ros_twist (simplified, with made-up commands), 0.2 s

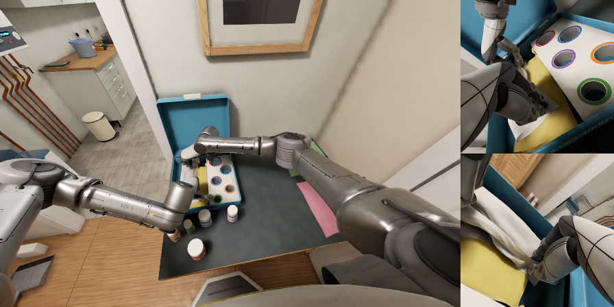R 675 81 31, 14 1 -99, 3 100 1, 1, tips 16 33 135, 21 50 134, 6 50 135, -12 51 132. L 499 62 37, 1 1 -100, -100 7 0, 0, tips 18 -45 133, 26 -52 135, 6 -57 134, -11 -51 131. Base. Head -12 46. Camera 136 -15 661, 68 -14 -72, -20 -98 0

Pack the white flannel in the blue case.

right_twist: {linear: {x: 0.001, y: -0.001, z: -0.009}, angular: {x: 0.00, y: 0.00, z: 0.00}}
right_gripper: {position: 0.000}
right_thumb: {thumb_x: 0.000, thumb_y: 0.000, thumb_z: -0.005}
right_index: {index_x: 0.000, index_y: 0.000, index_z: 0.000}
right_middle: {middle_x: 0.000, middle_y: 0.000, middle_z: 0.000}
right_ring: {ring_x: 0.000, ring_y: 0.000, ring_z: 0.000}
left_twist: {linear: {x: 0.000, y: 0.000, z: 0.000}, angular: {x: 0.00, y: 0.00, z: 0.00}}
left_gripper: {position: 0.000}
left_thumb: {thumb_x: 0.000, thumb_y: 0.000, thumb_z: 0.000}
left_index: {index_x: 0.000, index_y: 0.000, index_z: 0.000}
left_middle: {middle_x: 0.000, middle_y: 0.000, middle_z: 0.000}
left_ring: {ring_x: 0.000, ring_y: 0.000, ring_z: 0.000}
cmd_vel: {linear: {x: 0.000, y: 0.000}, angular: {z: 0.00}}
head: {pan: 0.00, tilt: 0.00}
